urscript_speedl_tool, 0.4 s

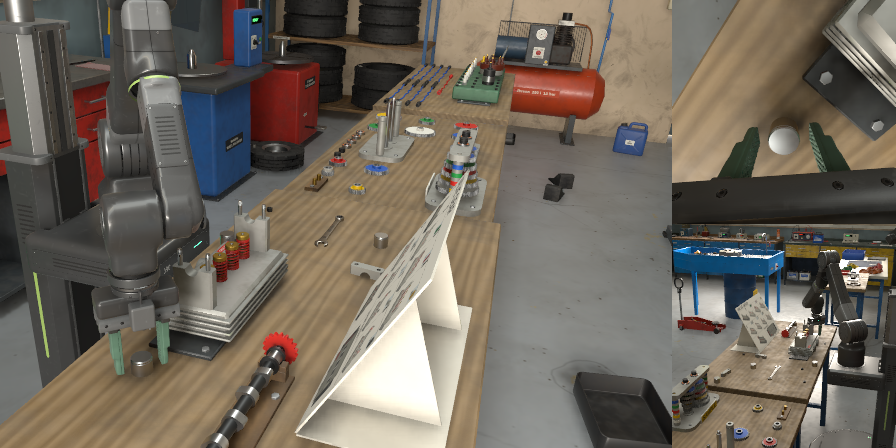R -258 559 759, 0 100 0, 88 0 48, 52. Base. Camera 1400, 2 40 92, 100 -5 0

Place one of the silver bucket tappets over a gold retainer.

speedl(in_tool([0.000, 0.001, 0.002, 0.00, 0.01, 0.00]), a=5)
rq_move(254)
set_base([0.000, 0.000, 0.000])
